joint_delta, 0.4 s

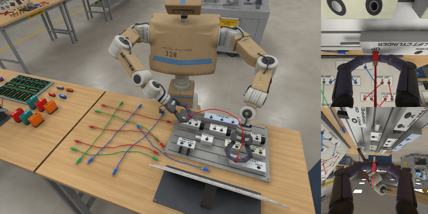R joints 105 6 -127 71 -1 27 10, 497 86 177, 7 79 -61, -100 9 0, 7, tips 0 -12 130, 0 11 130. L joints 85 33 -97 61 -47 -9 17, 630 309 53, 53 -11 -84, 15 99 -3, 9, tips 0 15 130, 0 -10 131. Torso joints 474. Base. Camera 1176 86 871, -72 -15 -68, -17 98 -4

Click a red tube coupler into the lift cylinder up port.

R499499500498500501500493t500513491i500477482 L500500500499500500500525t500510500i500486500 B500500500
